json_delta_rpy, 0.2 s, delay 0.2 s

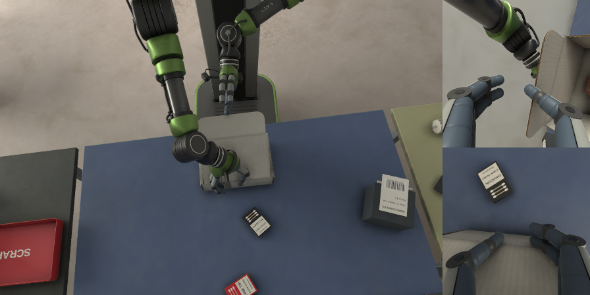R 616 -16 77, 30 12 -95, 23 -97 -5, 39, tips 0 -28 145, 12 28 146, -12 29 146. L 425 -16 240, 97 -7 22, 22 -1 -98, 31, tips 0 21 144, 12 -27 146, -12 -27 147. Base. Camera 868 18 1016, -37 -6 -92, 2 100 -8

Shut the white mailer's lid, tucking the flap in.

{"right": {"grip": 0.32, "thumb": {"thumb_x": 0.0, "thumb_y": -0.5, "thumb_z": 1.0}}, "left": {"position": {"x": 11.1, "y": 0.5, "z": -11.7}, "rotation": {"roll": 0.4, "pitch": 7.6, "yaw": -0.1}, "grip": 0.35, "thumb": {"thumb_x": 0.0, "thumb_y": 3.9, "thumb_z": 0.9}, "index": {"index_x": 0.0, "index_y": 1.0, "index_z": 0.0}, "middle": {"middle_x": 0.0, "middle_y": 1.0, "middle_z": 0.2}}}
